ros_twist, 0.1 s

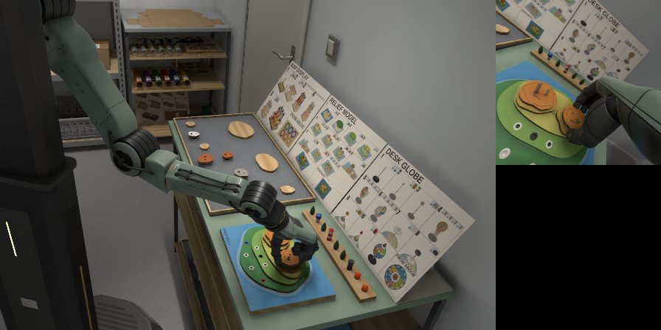R 34 -661 78, 0 1 -100, 51 -86 -1, 45, tips 20 22 149, 31 86 150, 8 87 150, -13 52 68. Base. Camera -837 -657 904, 83 13 -54, 21 -97 8

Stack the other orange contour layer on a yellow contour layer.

twist: {linear: {x: 0.000, y: 0.000, z: 0.000}, angular: {x: 0.00, y: 0.00, z: 0.00}}
gripper: {position: 0.030}
thumb: {thumb_x: -0.005, thumb_y: -0.087, thumb_z: 0.022}
index: {index_x: 0.002, index_y: 0.052, index_z: 0.005}
middle: {middle_x: 0.002, middle_y: 0.044, middle_z: 0.015}
ring: {ring_x: 0.000, ring_y: 0.000, ring_z: 0.000}
cmd_vel: {linear: {x: 0.000, y: 0.000}, angular: {z: 0.00}}
